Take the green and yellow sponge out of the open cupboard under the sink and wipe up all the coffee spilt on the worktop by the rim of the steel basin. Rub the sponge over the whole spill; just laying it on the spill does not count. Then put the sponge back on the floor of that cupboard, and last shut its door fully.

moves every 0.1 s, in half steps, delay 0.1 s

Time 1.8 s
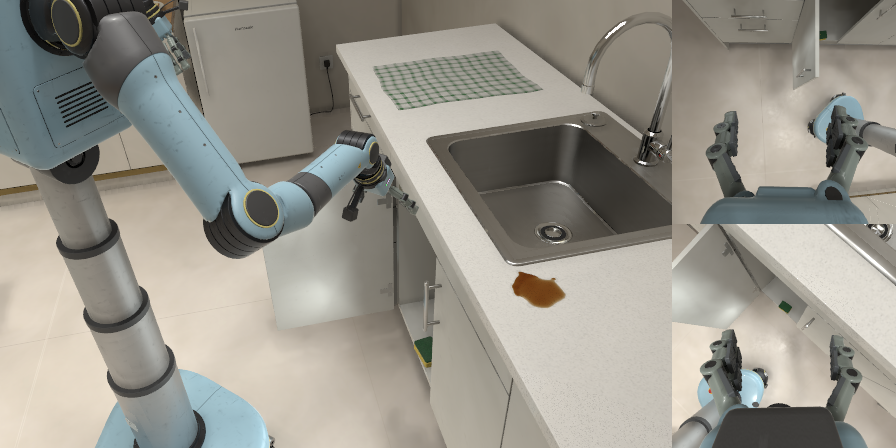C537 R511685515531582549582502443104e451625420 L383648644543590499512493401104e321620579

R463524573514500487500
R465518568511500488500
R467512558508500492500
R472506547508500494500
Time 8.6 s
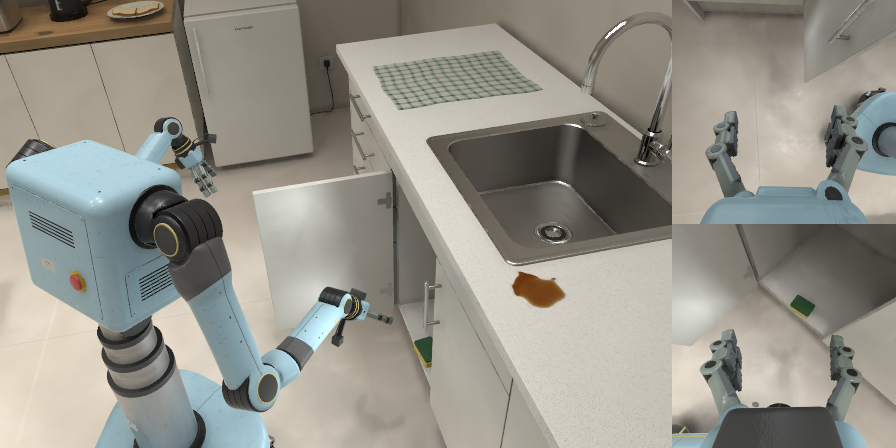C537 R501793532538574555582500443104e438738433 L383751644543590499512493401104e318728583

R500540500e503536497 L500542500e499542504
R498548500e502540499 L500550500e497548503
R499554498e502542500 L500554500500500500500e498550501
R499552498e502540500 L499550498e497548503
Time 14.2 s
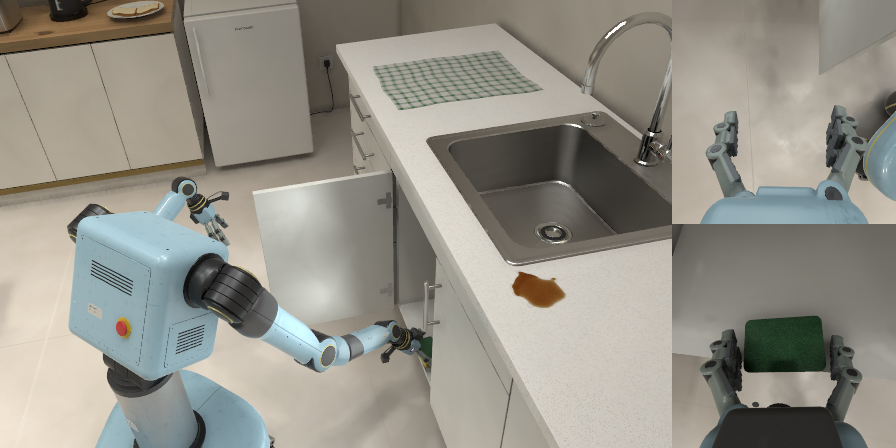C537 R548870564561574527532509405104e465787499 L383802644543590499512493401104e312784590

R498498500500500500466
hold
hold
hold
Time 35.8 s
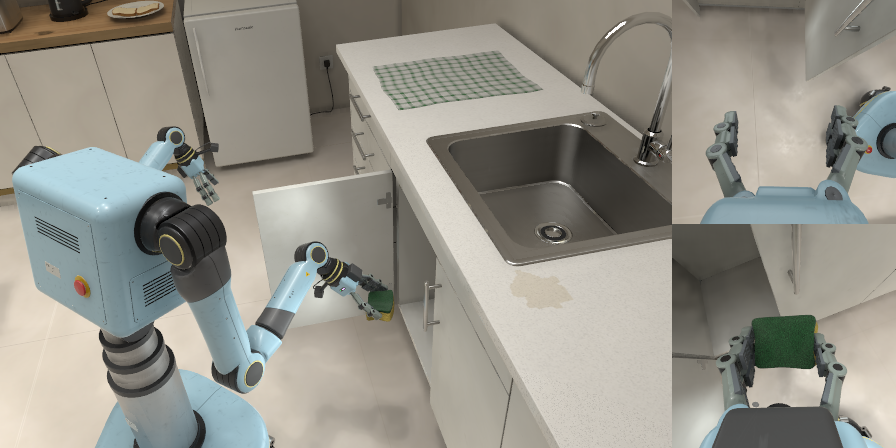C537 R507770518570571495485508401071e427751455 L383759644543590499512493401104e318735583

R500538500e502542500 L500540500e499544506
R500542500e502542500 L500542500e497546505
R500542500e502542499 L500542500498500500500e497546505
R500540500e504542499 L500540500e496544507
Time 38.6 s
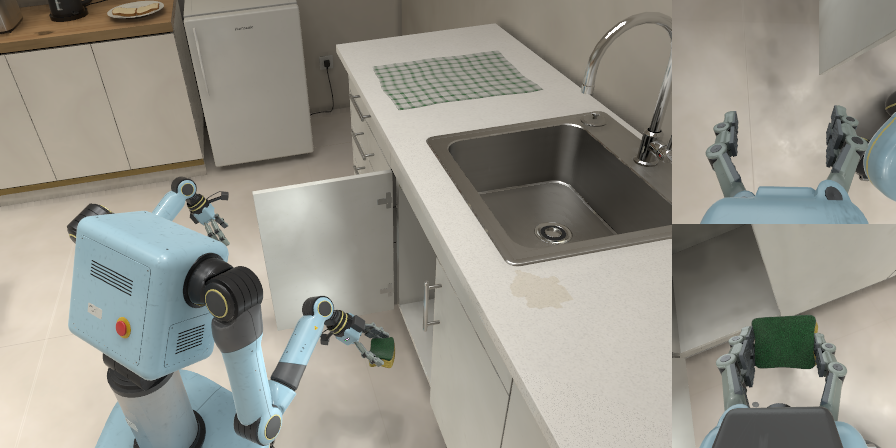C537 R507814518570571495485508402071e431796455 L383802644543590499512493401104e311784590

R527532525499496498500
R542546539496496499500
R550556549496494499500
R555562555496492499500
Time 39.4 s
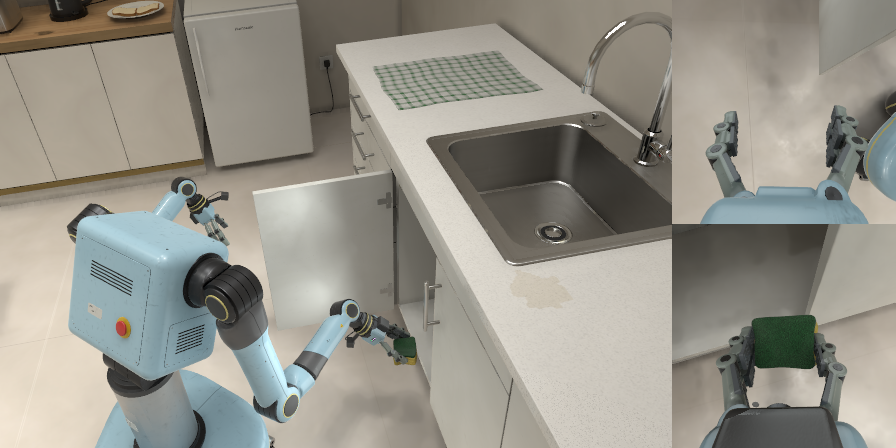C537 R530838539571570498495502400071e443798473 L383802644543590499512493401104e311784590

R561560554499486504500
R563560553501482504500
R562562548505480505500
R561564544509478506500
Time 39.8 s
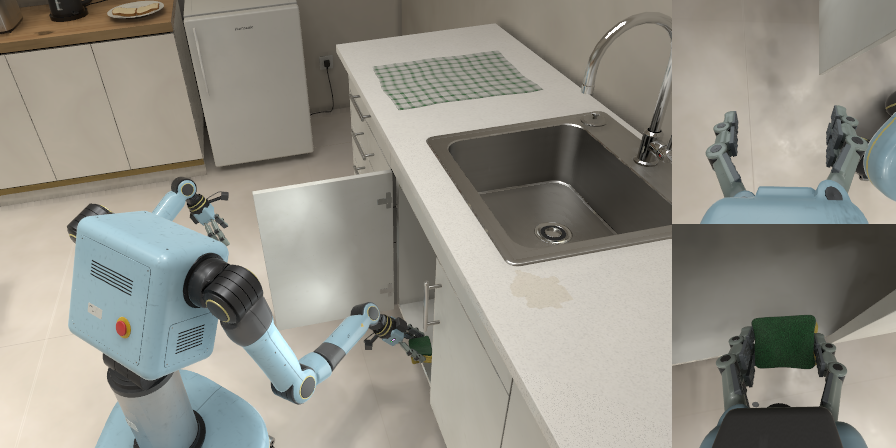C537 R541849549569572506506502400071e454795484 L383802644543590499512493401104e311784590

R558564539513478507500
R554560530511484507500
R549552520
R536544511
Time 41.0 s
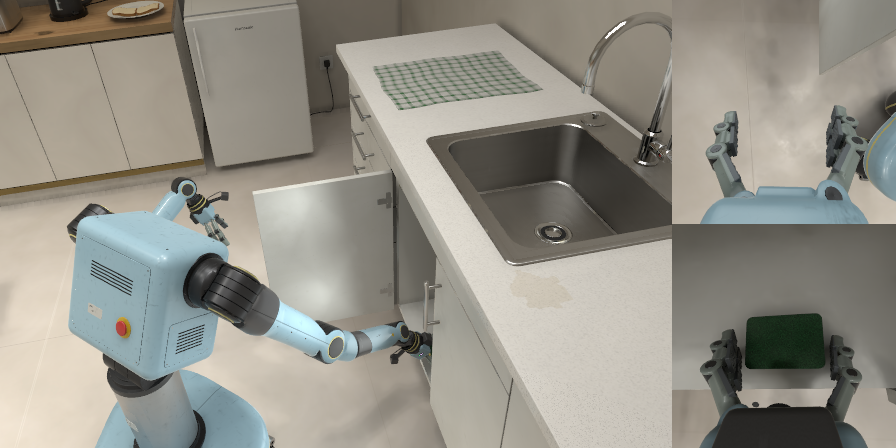C537 R556870557565574518517509402104e470783502 L383802644543590499512493401104e311784590

hold
hold
R490486498 L523500499497504495460
R475472494 L548502497495510488460
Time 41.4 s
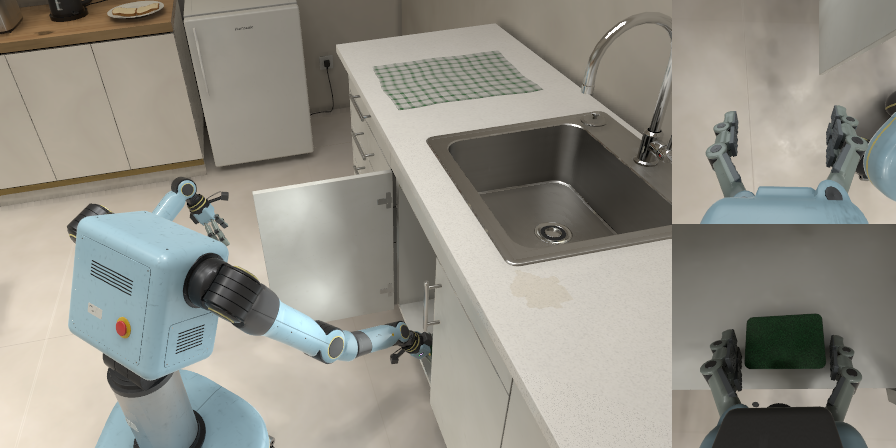C537 R555868556565574518517509402104e469784500 L386802644546589497509491401098e313784590

R460460488 L571502495494516482460
R449450483500496498500 L584502494493518478460
R430454475499486496500 L592502494492518475460
R414464464499476494500 L592502494492518473460
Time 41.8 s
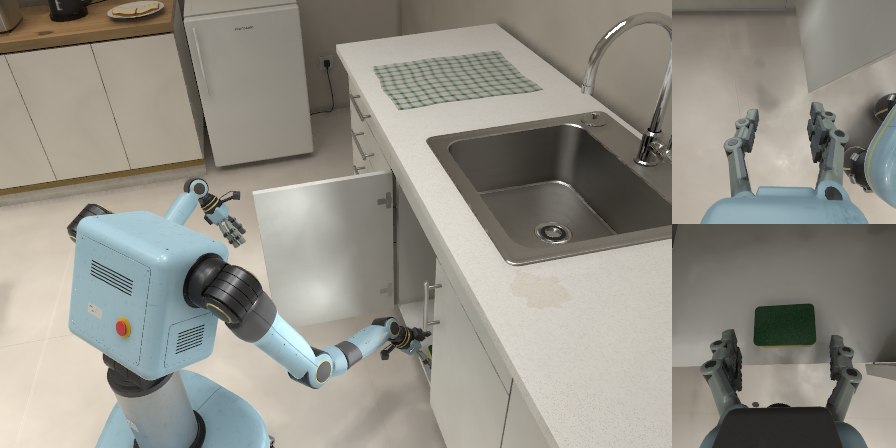C537 R545859553565573521521509403104e458793484 L402803643556582486497486401050e327786591

R406472456500468492500 L593500492494518474460
R403478451500464492460 L593500492494518476465
R401480449500464492460 L593500490494518476500
R401480449500464492460 L591500489494518476500
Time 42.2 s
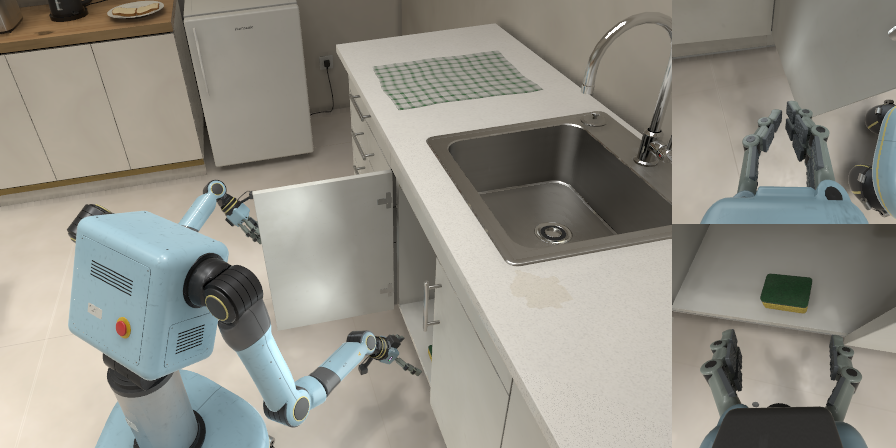C537 R525854543562570536544507411096e444796459 L422804641567569473480483404000e342784592

R401480449498464493460 L590502487494518474500
R401480449497462495460 L590502487494518474500
R401480449499464496460 L588504485494518474500
R399482448499466498460 L587502482496518474500
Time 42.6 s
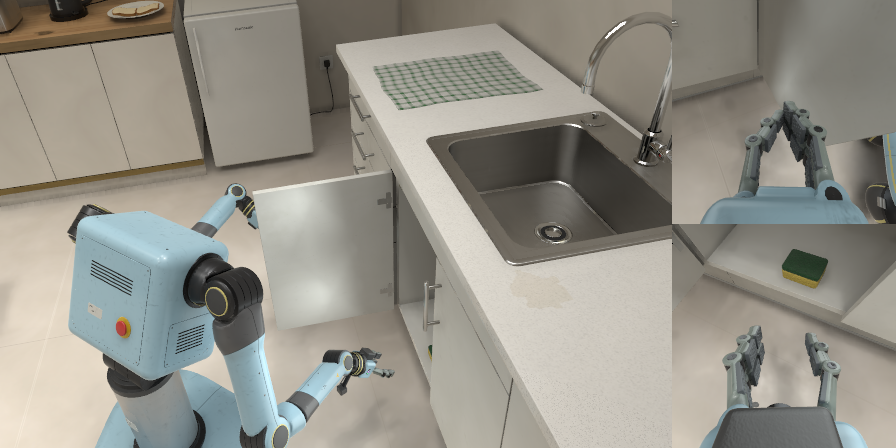C537 R502849531552568552568503427033e434790437 L443805637574552458461483409000e356778594

R399482448499466498460 L585500480498516473500
R399480448498466500500 L585496473500516473500
R400482447496468501500 L582492467502516474500
R404484446495470503500 L579488462504514474500
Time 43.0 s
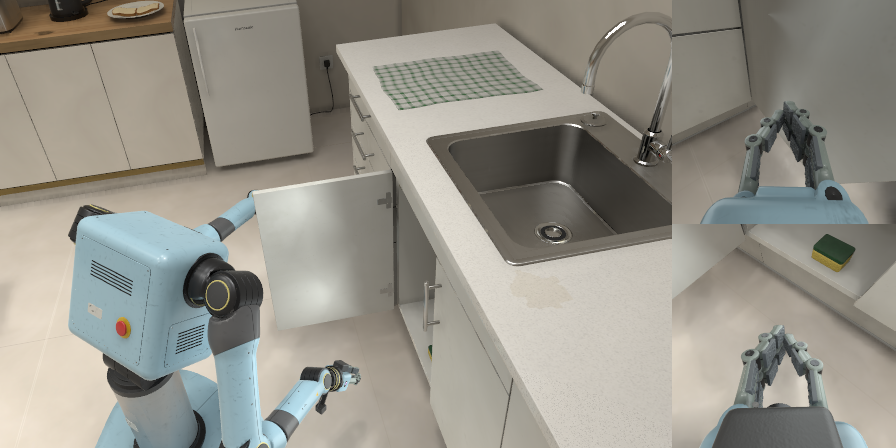C537 R483845521541569560582501442000e427778420 L459804632577539449449491415000e369768598

R419488453495476503500 L564490464505512479500
R439490464496482501500 L546492472506508485500
R465494481498490501500 L524494487502504490500
L509498496
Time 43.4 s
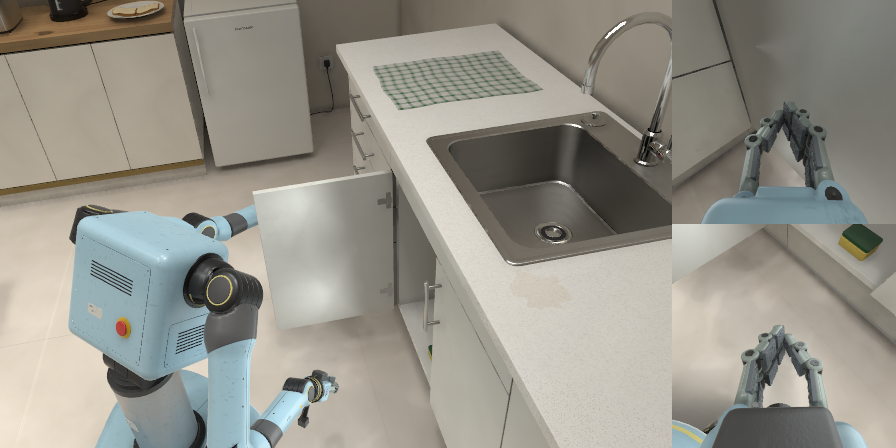C537 R470843513532571562588501453000e423770411 L470803626578531445442500418000e377759600

hold
hold
L502498484
L505500464
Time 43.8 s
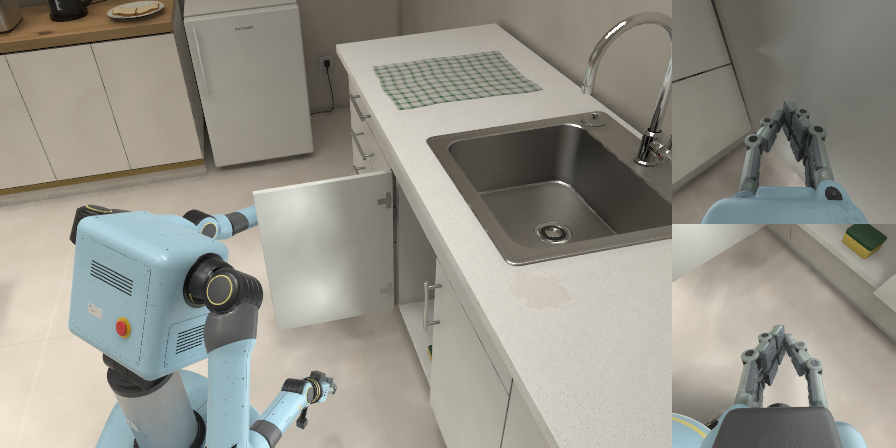C537 R470843513532571562589501453000e423769411 L470803625578531445442500418000e376760599

L509502440500504500500
L512500427500510500500
L519498414500516500500
L523498413500516500500
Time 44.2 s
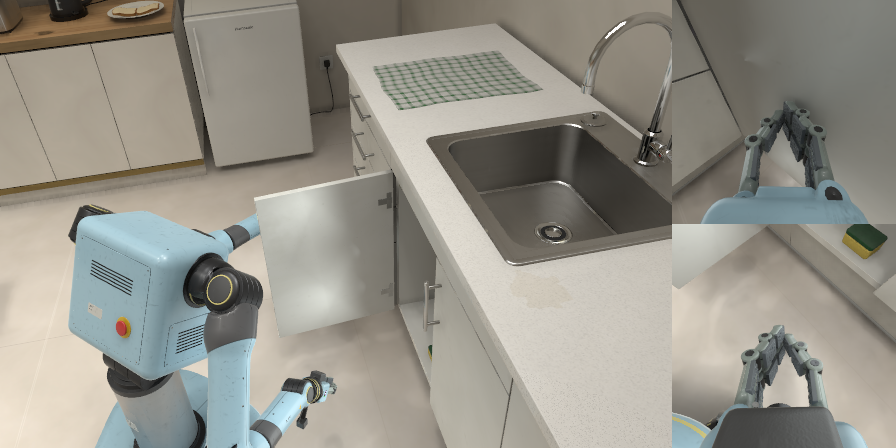C537 R470843513532571562589501453000e423769411 L473803608573531440436500423000e377770588

L528498418500516500500
L534500422500518500500
L541500426500518500500
L546498431500516500500
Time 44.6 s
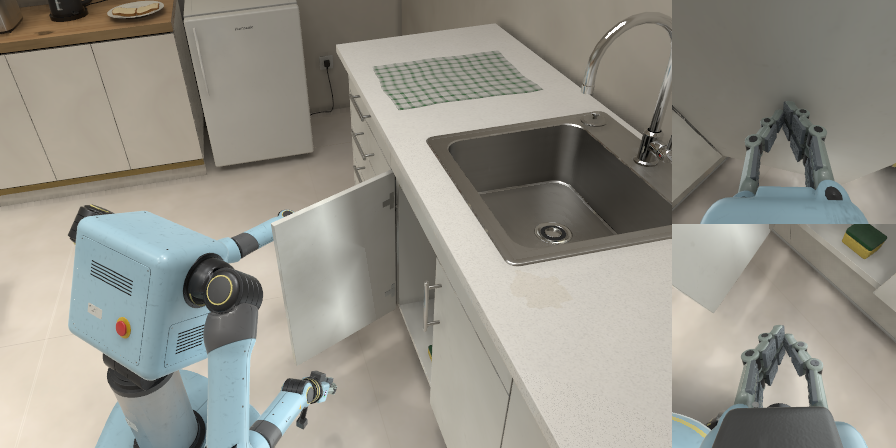C537 R470843513532571562589501453000e423769411 L480803594566531432428500430000e384768581

L542498445500512500500
L532498461500510500500
L517498482
L506498493
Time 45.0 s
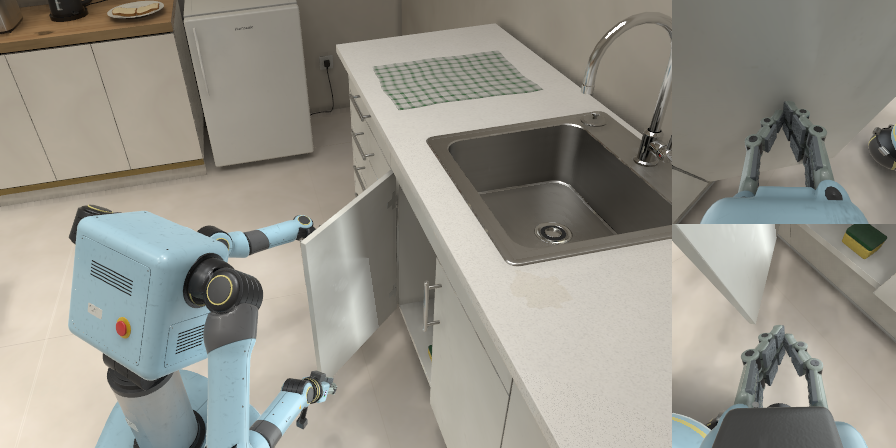C537 R470843513532571562588501453000e423769411 L487803585561531427423500436000e391759583

L500500500
hold
hold
hold
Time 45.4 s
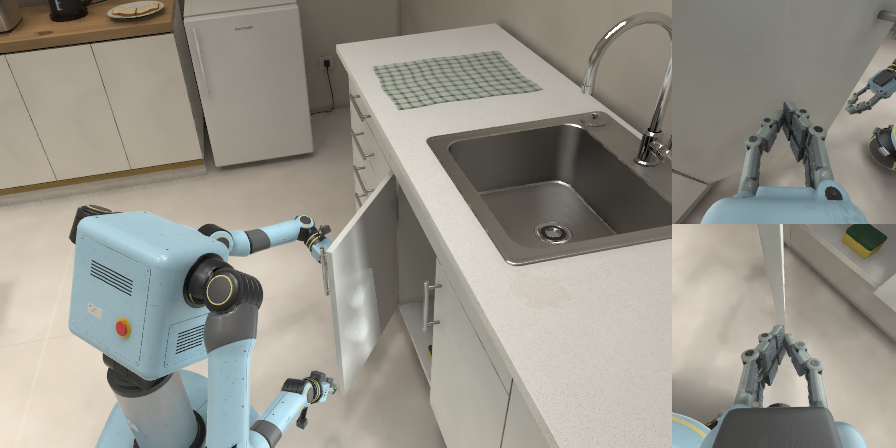C537 R470843513532571562589501453000e423769411 L487803585561531427423500436000e391759583

hold
hold
hold
hold
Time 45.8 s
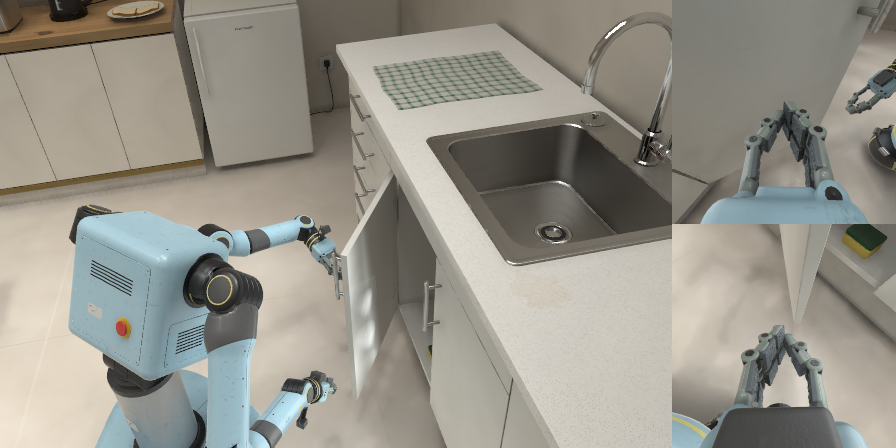C537 R470843513532571562589501453000e423769411 L487803585561531427423500436000e391759583

hold
hold
R508508518503508495500 L484498517
R515516541506516491500 L466498537
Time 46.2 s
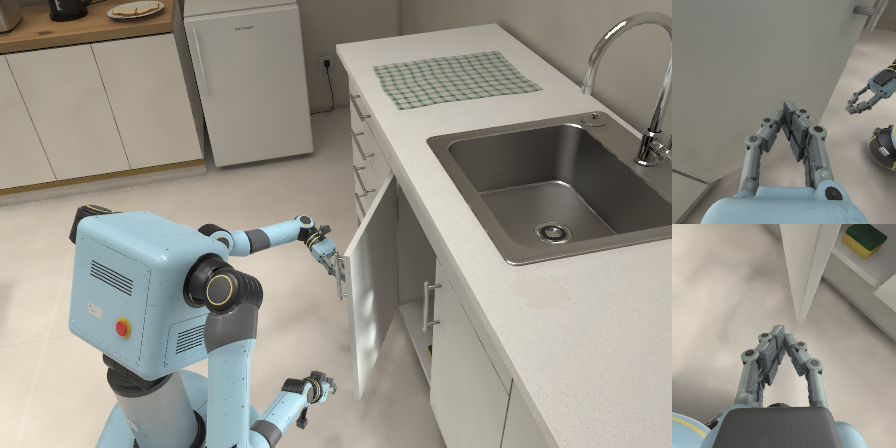C537 R471844514534570562588500452000e421771413 L486803586561531427423500436000e390760583

R511520563511522488500 L449500557
R508520578517526488500 L441498566500502500540
R520512585522528487500 L435496571500502500540
R540504582519526488500 L436496569500500498540
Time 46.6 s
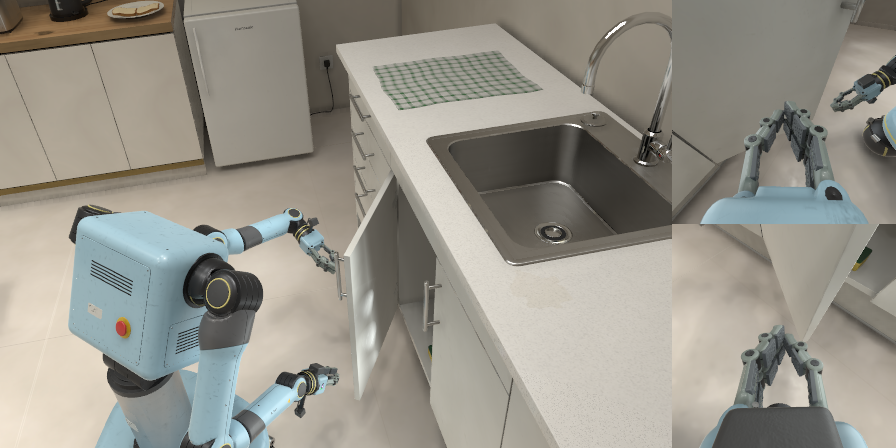C537 R474848530552559562577499436000e404784433 L474803599561532427423500436011e383763589

R557498553512522493500 L447498557500500498540
R570496517507518496500 L461498542500500500540
R580498487503520497500 L480496522500500500540
R583498473500526498500 L492500506500500500540
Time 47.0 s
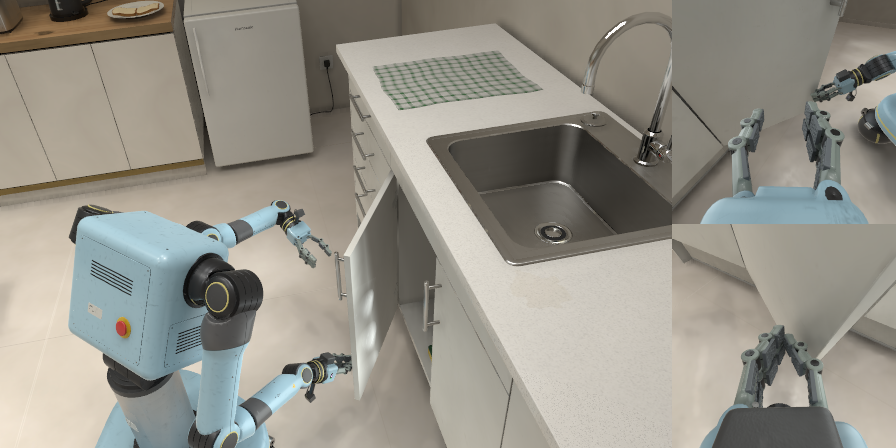C537 R488848536563553557567501426000e411790442 L465802609561531428424501435067e378764594

R588498470500530500500 L500500498500502500537
R588496470500530500500
R589496472500528500500 L500498500
R588498478500528500500
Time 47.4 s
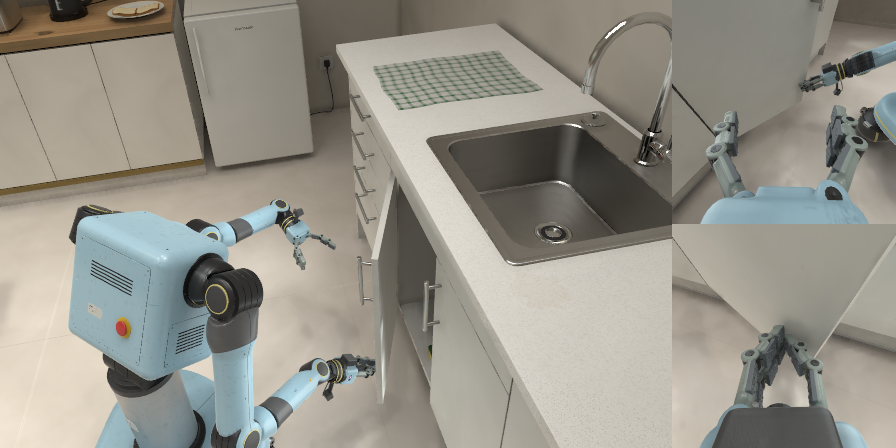C537 R506848531573553543550501414000e423792443 L465802609561531427423501436104e379763594

R582498483500526500500
R577498488498524500500
R570496491498522500500
R564496493500522500500
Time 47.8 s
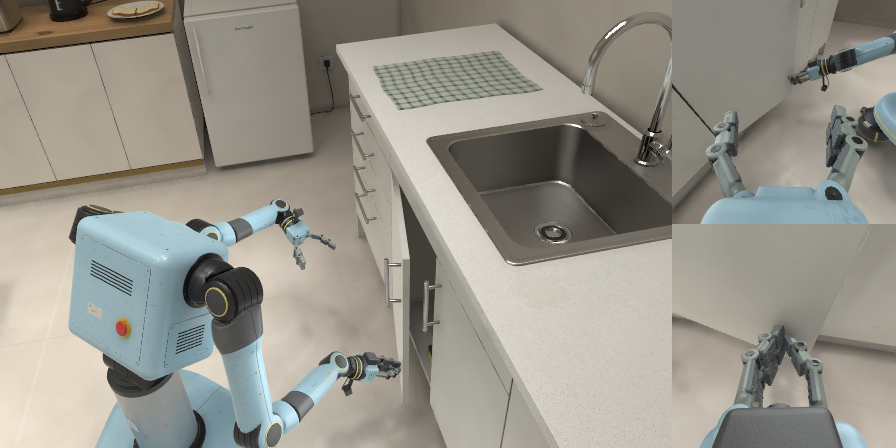C537 R522848528579553530535501406000e435794448 L465802609561532427423500436104e379763595

R555498495500518500500
R550498498500516500500
R546498499500514500500
R541498500500514500500
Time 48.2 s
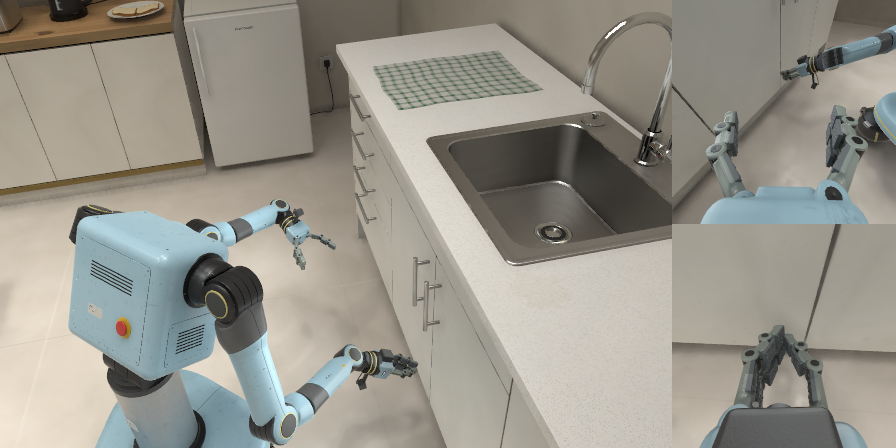C537 R534848528582553519522501403000e442795455 L465802609561532427423500436104e379763595

R533498502500510500500
R524496502498508500500
R515498499
R514498501500502498500
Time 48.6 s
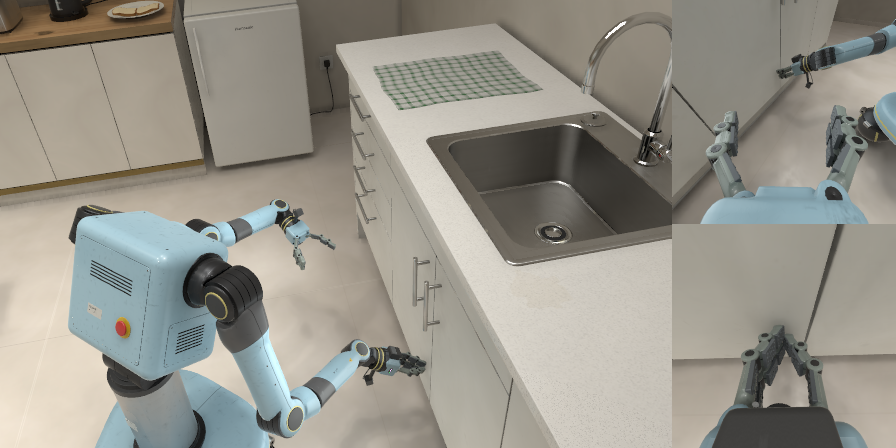C537 R537848528583553515518501402000e444796458 L465802609561531427423500436104e378763595

hold
L500498500
L498500500
hold
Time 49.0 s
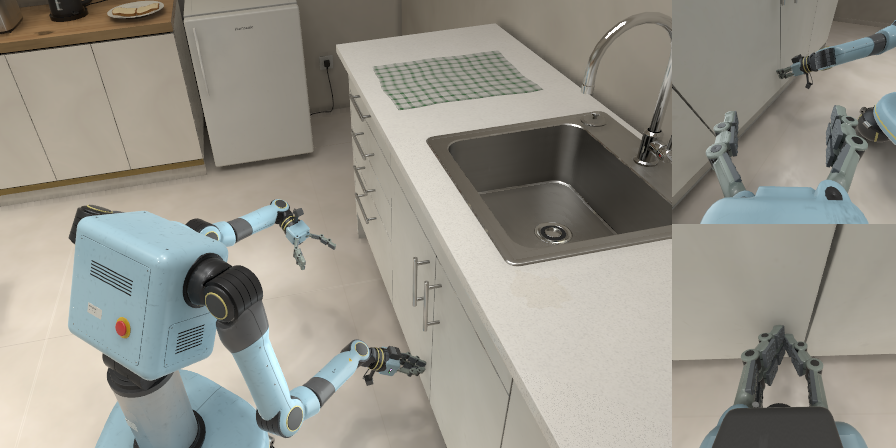C537 R537848528584553515518501402000e444796458 L465802609561531427423501436104e379762595

R503496497
R480492489 L500498500
R449488481500500500540
R422486475500500500540
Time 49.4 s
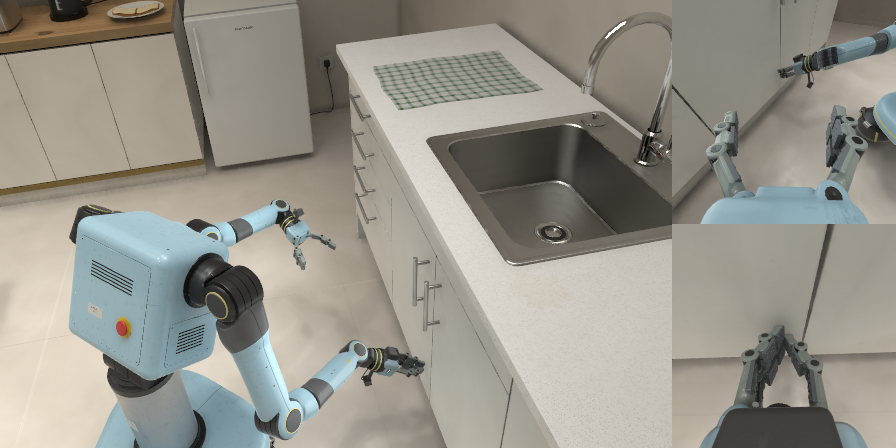C537 R532847526584553515518501402000e440795455 L466802609561531427423500436104e379763594

R412482472500500500540 L500500500
R408482471500500500540
R418484474500500500540
R433488477500500500540
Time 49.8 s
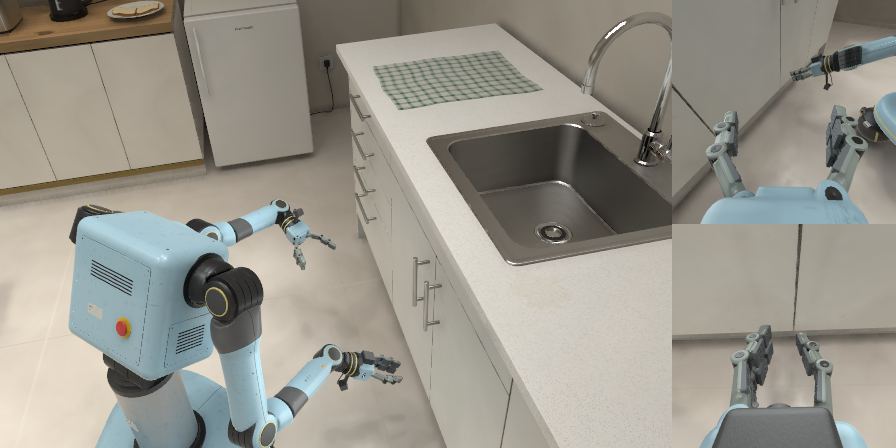C537 R512843520583553515518501402054e424794447 L465802609561531427423500436104e379762595

R456492485500500500540
R481496493500500500540 L498498500
R496498499500500500529
hold
